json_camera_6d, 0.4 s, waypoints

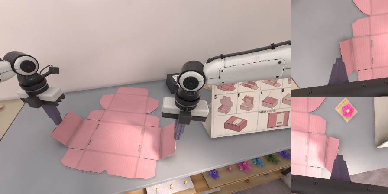R 119 145 502, 1 76 65, 99 9 -12, 0. L -359 100 553, -1 76 65, 99 10 -10, 0. Base. Camera 499, 0 -76 -65
{"right": {"position": [0.119, 0.145, 0.502], "rotation": [0.144, -0.642, 0.753, 0.990, 0.086, -0.116], "gripper": 0.000}, "left": {"position": [-0.359, 0.100, 0.553], "rotation": [0.141, -0.644, 0.752, 0.990, 0.101, -0.099], "gripper": 0.000}, "base": [0.000, 0.000, 0.000]}

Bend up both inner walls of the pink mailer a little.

{"right": {"position": [0.104, 0.140, 0.501], "rotation": [0.146, -0.643, 0.752, 0.989, 0.098, -0.108], "gripper": 0.000}, "left": {"position": [-0.345, 0.099, 0.550], "rotation": [0.146, -0.640, 0.754, 0.989, 0.094, -0.111], "gripper": 0.000}, "base": [0.000, 0.000, 0.000]}
